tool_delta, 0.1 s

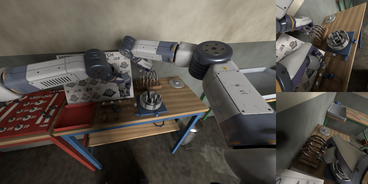R 37 312 574, -9 93 35, 98 2 18, 4, tips 15 33 124, 16 61 125, 6 44 74, -10 40 66, -21 39 59. L -64 328 372, 0 100 1, -53 1 -85, 2, tips 15 -34 125, 16 -59 125, 7 -44 75, -10 -40 66, -21 -39 60. Base. Camera 1306, 0 65 76, 100 0 0

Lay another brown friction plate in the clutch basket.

R500499504499501501501t500500500i500500500m500500500r500500500l499500500 L500500500500500500501t500500500i500500500m500500500r500500500l500500501
